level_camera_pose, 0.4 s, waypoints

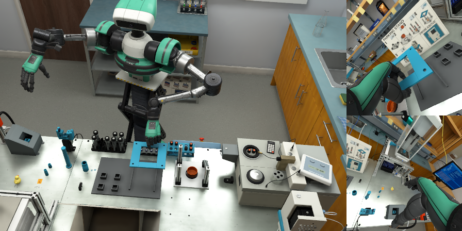R -597 965 1188, 0 100 0, -43 0 -90, 96, tips 15 -12 123, 21 106 124, 4 106 125, -13 107 122, -28 104 102. L -70 1269 1081, 4 99 -10, 4 10 99, 14, tips 16 -26 124, 16 -66 126, 7 -45 62, -10 -43 56, -22 -42 51. Base. Camera 1468, 3 70 72, 100 -4 0
R351741547500600500457500410096t500500500i500500500m500500500r500500500l500500500 L483817520504599490504510599014t500500500i500500500m500500500r500500500l500500500 B500500500

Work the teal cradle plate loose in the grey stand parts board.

L476846518504599489505511599001t502481494i503522492r500500499
